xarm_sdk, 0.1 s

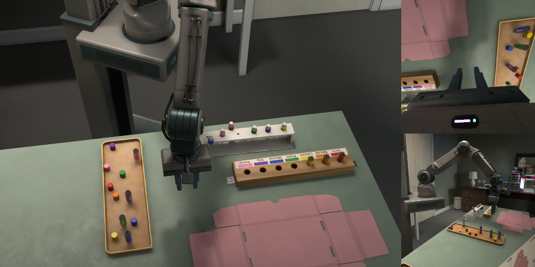R 383 -467 114, 0 0 -100, -86 -50 0, 28. Base. Camera 659 -1086 1091, -24 61 -76, 93 37 0
arm.set_servo_cartesian([382.5, -466.5, 113.6, -179.8, 0.1, -59.8])
arm.set_gripper_position(215)
base.move(0.0, 0.0, 0.0)

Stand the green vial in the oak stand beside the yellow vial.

arm.set_servo_cartesian([338.4, -506.7, 113.4, -179.9, 0.0, -59.8])
